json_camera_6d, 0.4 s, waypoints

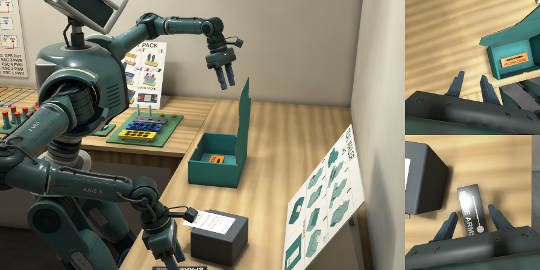R -54 307 1213, 35 86 36, 0 39 -92, 70. L 91 -181 1868, 27 94 23, -63 35 -70, 37. Base. Camera 779, 0 -92 -38
{"right": {"position": [-0.054, 0.307, 1.213], "rotation": [0.935, -0.325, -0.139, -0.002, 0.388, -0.922], "gripper": 0.070}, "left": {"position": [0.091, -0.181, 1.868], "rotation": [0.732, -0.047, -0.680, -0.626, 0.350, -0.697], "gripper": 0.037}, "base": [0.000, 0.000, 0.000]}

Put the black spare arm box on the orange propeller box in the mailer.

{"right": {"position": [-0.055, 0.319, 1.219], "rotation": [0.935, -0.326, -0.139, -0.001, 0.388, -0.922], "gripper": 0.070}, "left": {"position": [0.090, -0.181, 1.868], "rotation": [0.732, -0.047, -0.680, -0.626, 0.350, -0.697], "gripper": 0.037}, "base": [0.000, 0.000, 0.000]}
